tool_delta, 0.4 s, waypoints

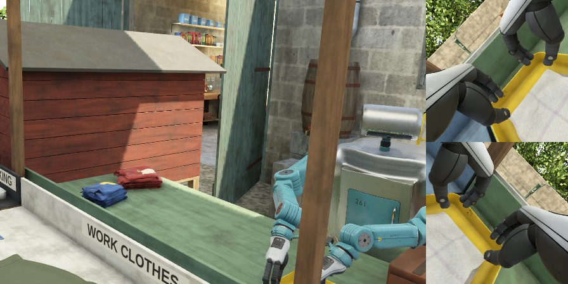R 216 646 1126, -6 98 -18, -48 -18 -86, 23, tips 15 28 124, 21 66 125, 4 66 126. L 296 646 1051, -17 98 -7, 84 18 52, 24, tips 15 -27 124, 21 -66 125, 4 -66 126. Base. Camera 718, 1 20 98, 100 -6 0

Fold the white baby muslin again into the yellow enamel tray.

R506476460502500500505t500498500i500503500m500502500 L506524460498500500505t500502500i500498500m500498500 B500500500
